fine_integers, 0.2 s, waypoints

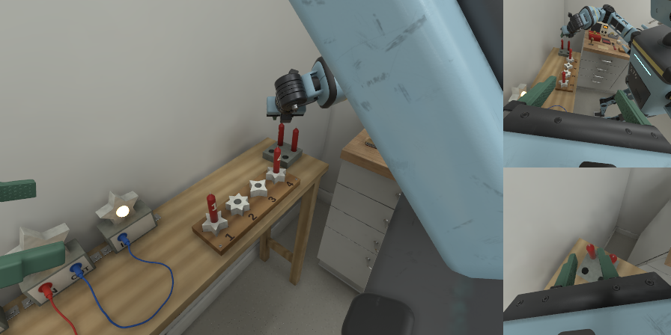R 592 -424 170, 42 -59 -69, -81 -58 1, 38. L 494 250 371, -16 -90 -40, -99 17 1, 110. Base. Camera 218 255 566, 47 -63 -62, -81 -59 -1
59179,-42372,16997,23136,-11821,9800,3807,49377,25025,37077,13592,-15970,8779,11000,0,0,0

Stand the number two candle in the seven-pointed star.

59690,-43158,16807,21763,-13456,9213,3807,49389,25010,37010,13597,-15958,8771,11000,-2,-1,0
